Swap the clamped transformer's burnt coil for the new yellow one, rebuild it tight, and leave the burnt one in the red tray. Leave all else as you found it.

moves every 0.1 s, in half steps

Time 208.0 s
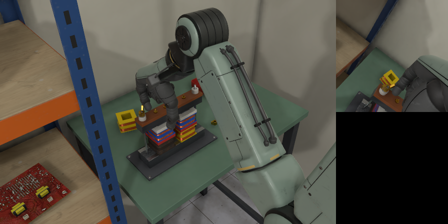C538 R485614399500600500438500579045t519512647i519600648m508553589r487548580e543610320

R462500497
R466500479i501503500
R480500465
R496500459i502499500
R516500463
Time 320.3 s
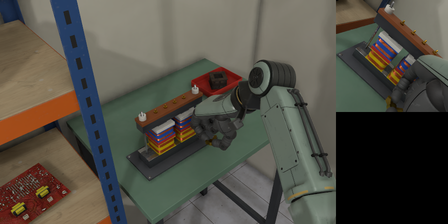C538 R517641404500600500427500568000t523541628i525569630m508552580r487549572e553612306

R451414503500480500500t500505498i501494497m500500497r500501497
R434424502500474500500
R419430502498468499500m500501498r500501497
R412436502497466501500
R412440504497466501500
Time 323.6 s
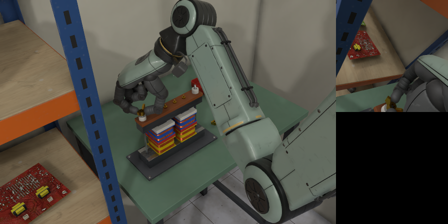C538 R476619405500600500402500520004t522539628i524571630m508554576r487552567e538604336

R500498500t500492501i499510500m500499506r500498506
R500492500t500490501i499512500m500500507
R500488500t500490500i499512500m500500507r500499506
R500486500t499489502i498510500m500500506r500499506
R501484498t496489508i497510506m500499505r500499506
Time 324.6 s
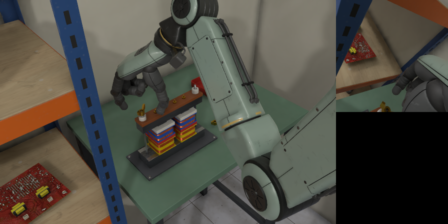C538 R476613404500600500404500526046t519512648i519601648m508552590r487548579e537604337

R502494490500532500500
R503496488500534500500
R504498486500534500500
R502498486500534500500
R502498486500534500500
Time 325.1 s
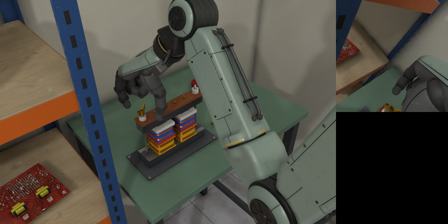C538 R477612400500600500417500556046t520511648i519601648m508552590r487549580e539607329

R504498484501534498500
R504498486501534498500
R503500488500530500500
R502504490500522500500
R501508494500512500500
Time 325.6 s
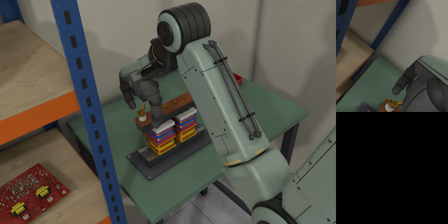C538 R478612397500600500437500577046t520511648i519601648m508552590r487549580e539609322

R503512499
R517510512
R531504520
R539500510
R540500493
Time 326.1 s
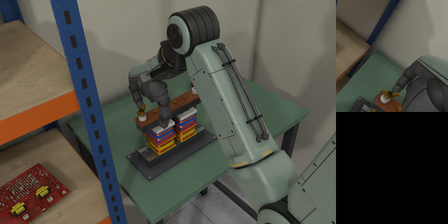C538 R483614399500600500438500578047t520511648i520603648m508552590r487549580e542609321

R532500477
R520500463i500496500
R499500461i500494500
R480500465i501494500
R466500479t499500500i501495500
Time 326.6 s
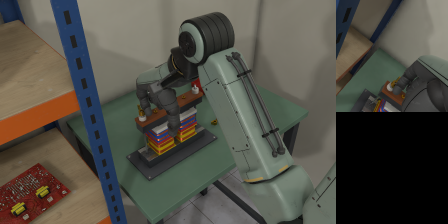C538 R486614391500600500438500579046t520511648i518600648m508552590r487549580e545611315

R458502495
R463502517
R472500530i501502501
R486500522i501504501
Ri501505501
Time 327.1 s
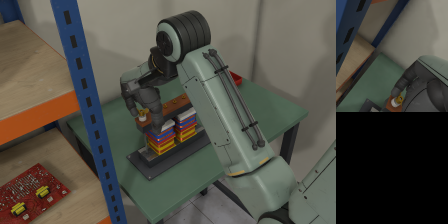C538 R478614394500600500438500578044t519511648i520596649m508552590r487549580e541609319

Rt501500500i500505500
R500500500i500506500
R500500504i499505499
R507500518i499505499
R517502531
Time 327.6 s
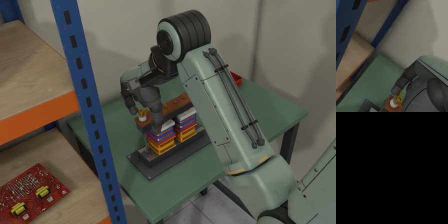C538 R479614395500600500438500578046t520511648i521600648m508552590r487549580e541609320

R528500527
R539500515i498503500
R540500493
R534500475i498498500
R517500464i499496500
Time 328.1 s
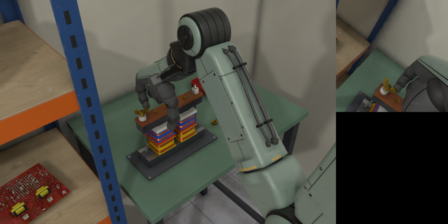C538 R487614397500600500438500578049t520511648i519607648m508552590r487549580e544610318

R498500460i500494500
R477500466t499500500i501493500
R464500478t498500500i502493500
R460502498i502495500
R462502519
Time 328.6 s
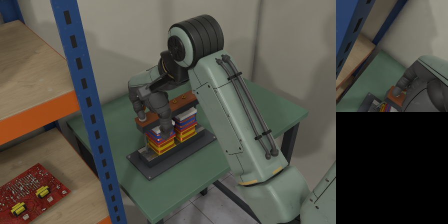C538 R482614390500600500438500579044t518511648i519597648m508552590r487549580e544610315

R475500533i501501501
R494500541i501504501
R515502537t501500500i500505501
R531502529t502500500i500506500
R543500512i498505500
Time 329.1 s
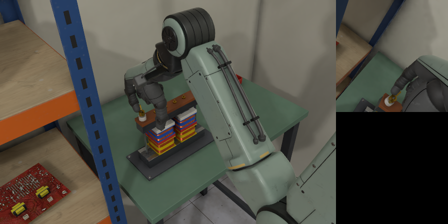C538 R481614398500600500437500578046t519511648i521601649m508552590r487549580e541609321

R544500493i498502500
R534500475i498499500
R518500462i499496500
R494500458i499494500
R474502465t499500500i500493500
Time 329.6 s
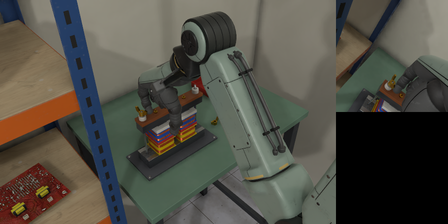C538 R487614392500600500438500579048t520512648i518604648m508552590r487549580e546611315

R464502483t499500500
R459502500i502496500
R465500520
R477500534t501500500i502502500
R496500540t499500500i501504500
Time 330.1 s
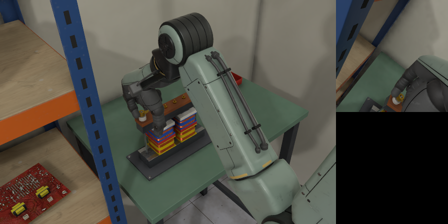C538 R479614394500600500438500578043t519511648i520595648m508552590r487549580e541610319

R516500539t500500499i500506500
R532500527t501500500i499507500
R544500510t501500500i498506499
R541502489i497502499
R533500473
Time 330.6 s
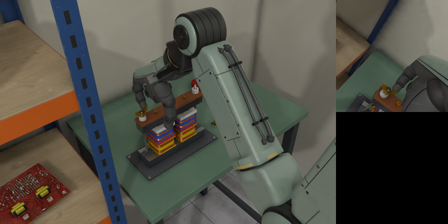C538 R486614398500600500438500578049t520511647i520606648m508552590r487549580e543610319

R514500462i499496500
R494500458i500494501
R475502468i501493501
R462502482t499500500i502493501
R460502503t500499500
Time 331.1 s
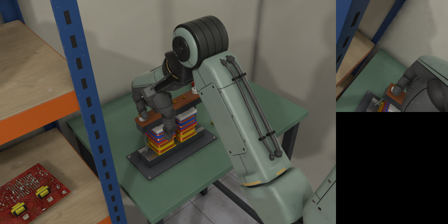C538 R483614390500600500438500579045t519512647i518599648m508552590r487549580e545611314

R464500519t500499500
R478500532t499500500i501502500
R496500535t500501500i501504500
R510500533i500505500
R518502525t501500500i500506500
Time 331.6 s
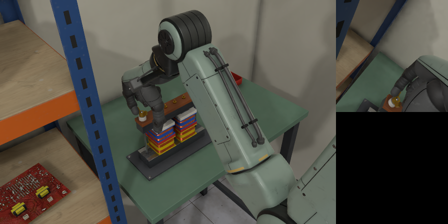C538 R479614397500600500438500578044t519512647i521596648m508552590r487549580e541609320

R523500516i498506500
R525500508i498504500
R523500501
R520500498i498499500
R517500496i498497500
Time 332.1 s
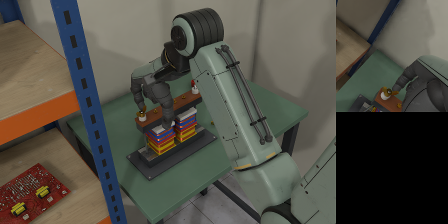C538 R484614399499600500437500578049t520511647i520606648m508552590r487549580e543610320

R511500494i498495500
R507502494t499500500i499494500
Rt498500500i499493500
R505500498i500492500
Ri500491500
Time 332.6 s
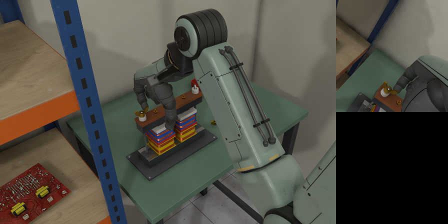C538 R485615398500600500438500578048t518511647i518605648m508552590r487549580e543610319

Ri501491500
Ri501491500
Ri501491500
R497500501
R491498505
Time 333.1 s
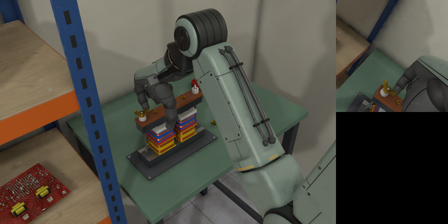C538 R485615398500600500438500578046t518511647i519600648m508552590r487549580e543610320

R489496506
R489490506
R489482506
R493474506t501500500i500501498
R508476512500498500500t502503495i500501492
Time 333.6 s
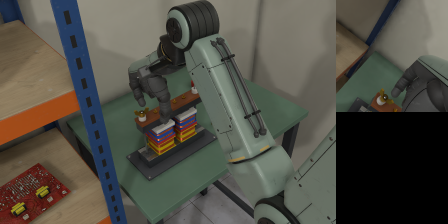C538 R482611400500600500438500578043t518511647i519594648m508552590r487549580e540608324

R522484525t502508487i501498487
R541490541500496500500t503510482i503495485
R555490554500494500500t502510486i502492490
R566494565500492500500t502509493i502491495
R572502570500490500500t500510498i501490499
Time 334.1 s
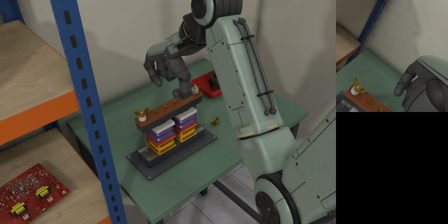C538 R494608412500600500434500575025t522525629i522586630m508552590r487549580e542606332

R573510573500490500500i501495500
R572518570501492498500i500497500
R568530566501492498500t501500500i500499500
R561546561502492501500t501500500
R552566551502494501500t500497500
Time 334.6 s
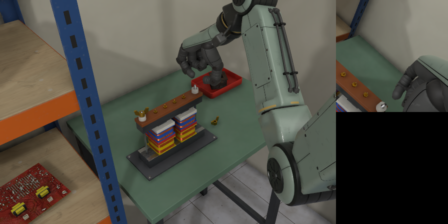C538 R513615431500600499427500569015t522532629i523580630m508552590r487549580e549603342

R542582540t500501499i500497499m500500498r500500499
R531592530501498498500t500502500i500499500m499500500r500499500
R521596522i500499500m499500500r500500499
R516594518503498499500i500501501r500500501
R515588515
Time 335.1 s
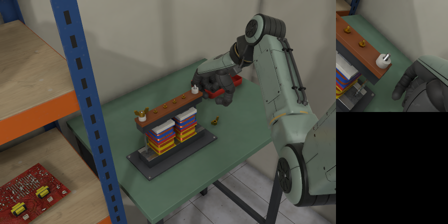C538 R522640440500600499425500567013t522533629i523578630m507552589r487548579e552604341

R514570513503498499500
R509552508
R505530504
hold
hold
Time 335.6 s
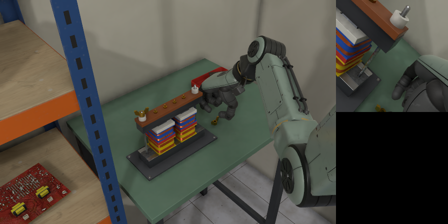C538 R525652442500600500425500566013t522534628i523579631m507552589r487548580e553604341

hold
R498514499
R500526500
R500532500
R500530500t500501500i500498500
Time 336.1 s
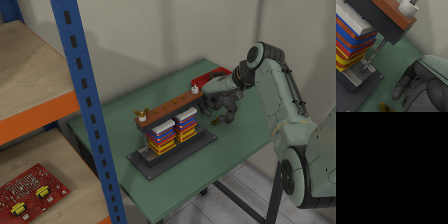C538 R525656442500600500425500566013t522534628i523579631m507552589r487548580e553604340

R498524499t500505500i501495500
R500514500
R500508500i501495500
Ri500495500
Rt500501500i500495500
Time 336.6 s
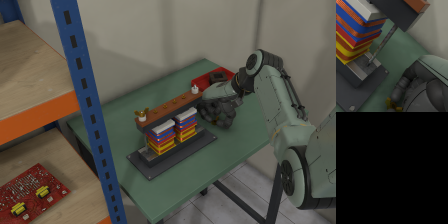C538 R524660442500600500425500566004t523539629i524572631m507552589r487548580e553604340

Rt500502500i500495500
Ri501495500
Rt500500499i500499499r500500499
R500498500t500502498i500497498m501500498r500500497
R500486500t500505497i500496496m501500496r500500496
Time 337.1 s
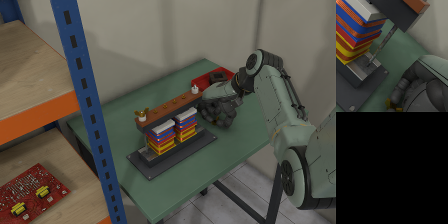C538 R524660442500600500425500566003t522539628i524569631m508552589r487548579e553604340

R498468499500498500500t501504498i501496498r500500496
R495450496500496500500t500503499i500497499m500500496r500500496
R493434495500494500500t500503500m500500496r500500497
R490416493499490502500m500500496r500500497
R486400492497488501500t501504499i501496498m500500496r500501497
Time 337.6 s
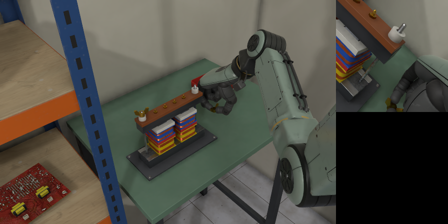C538 R523645441500600501422499562002t522540628i524568631m508552582r487549573e553604341

R483396488498484499500t501505498m500500496r500501497
R478396484498480499500i501495498r500501497
R474402480498474499500t500506498m500501497r500501497
R470412479497470501500t500505498i501494497
R471440481497472501500t500506498m500501498r500501498
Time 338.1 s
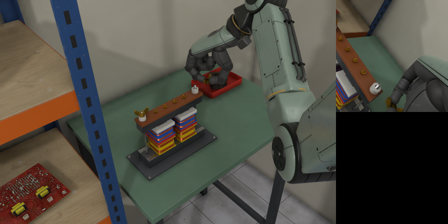C538 R517617436500600501410500545001t522541628i525568631m508553577r487550569e551599351

R475466483498476499500i501493497m500501499r500501499
R477486484498478499500
R477498484499478502500
R478506484499480502500
R481508488500484500500
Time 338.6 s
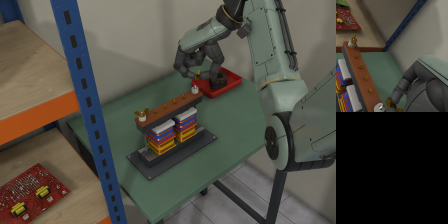C538 R510614432500600500403500525001t522541628i524568631m508554576r487551567e549597354

R488504493500490500500
hold
hold
hold
R502506501
